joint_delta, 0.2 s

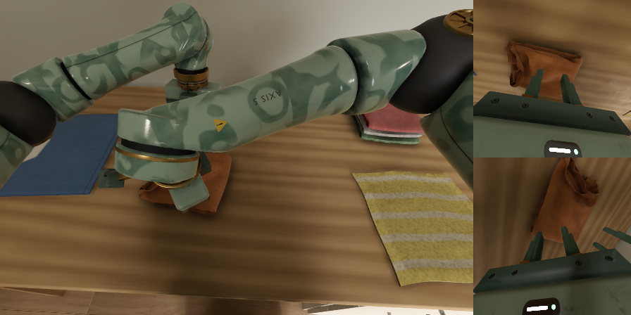R joints 114 -5 -96 108 -134 99 -37, 404 110 913, 35 11 -93, 79 50 36, 36. L joints 98 22 -77 79 140 -135 -78, 554 119 914, -16 3 -99, -9 -100 -1, 36. Torso joints 221. Base. Head 3 50. Camera 196 4 1250, 64 3 -77, 5 -100 0

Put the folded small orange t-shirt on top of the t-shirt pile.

R490502506512475521593500 L504489494480510494498500 B500500500 E500500
